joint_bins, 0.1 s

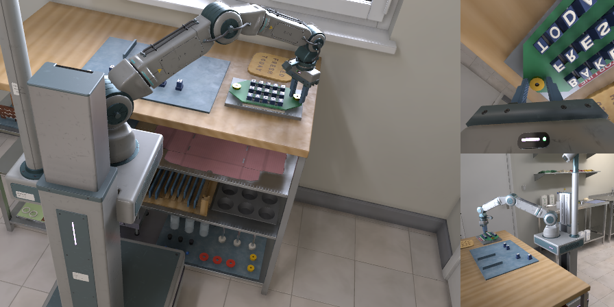R joints 46 58 -8 54 8 68 -14, 500 -518 48, 0 0 -100, 63 78 0, 37. Torso joints 499. Base. Camera -948 -418 971, 76 5 -65, 17 -98 11

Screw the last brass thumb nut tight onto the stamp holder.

131 128 136 128 121 128 92 85 128 128 128 128
